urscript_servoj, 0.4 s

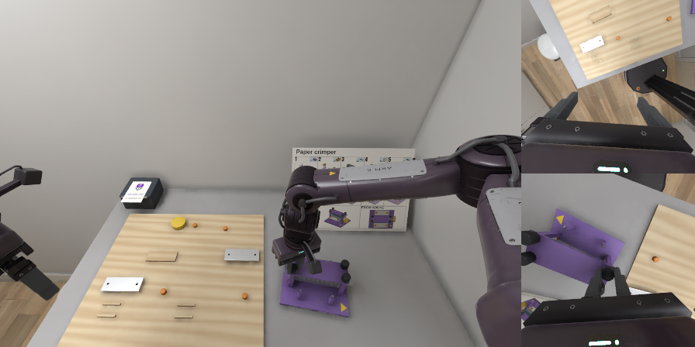R joints 91 49 -113 106 -68 -5 -37, 436 -223 118, 0 0 -100, -4 100 0, 21. L joints 145 46 -140 111 -73 31 98, 452 271 350, 0 0 -100, -71 -70 1, 110. Torso joints 874. Base. Camera 136 -28 736, 73 -25 -64, -32 -95 0
servoj([1.5894, 0.8535, -1.9782, 1.8451, -1.1886, -0.0919, -0.6384]) # right
rq_move(206) # right
servoj([2.5363, 0.8021, -2.4357, 1.9346, -1.2728, 0.5460, 1.7065]) # left
rq_move(0) # left
set_torso([0.874])
set_base([0.000, 0.000, 0.0000])

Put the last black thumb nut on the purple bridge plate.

servoj([1.5038, 0.8769, -1.8767, 1.8370, -1.2328, -0.1367, 0.2920]) # right
rq_move(227) # right
servoj([2.5346, 0.8018, -2.4361, 1.9342, -1.2711, 0.5440, 1.7068]) # left
set_torso([0.876])
set_base([0.000, 0.000, -0.0003])
